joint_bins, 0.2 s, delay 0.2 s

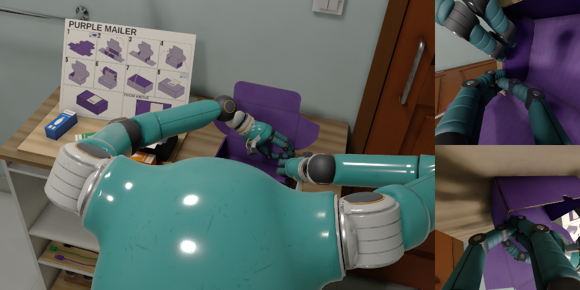R joints 72 62 -84 123 20 -52 11, 495 -108 75, 65 33 -69, -17 94 29, 0, tips 0 7 139, 12 3 146, -12 2 145. L joints 70 25 -56 64 102 -50 -65, 550 -100 74, 4 -79 -61, 11 61 -79, 0, tips 0 -8 139, 12 -10 148, -12 -8 149. Torso joints 470. Base. Camera -521 -92 995, 75 13 -64, 21 -98 4

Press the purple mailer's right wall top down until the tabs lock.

132 131 130 132 133 125 127 1 128 129 127 128 127 128 128 128 128 130 129 128 131 127 128 132 0 128 128 128 128 128 128 128 128 128 128 128 128 128
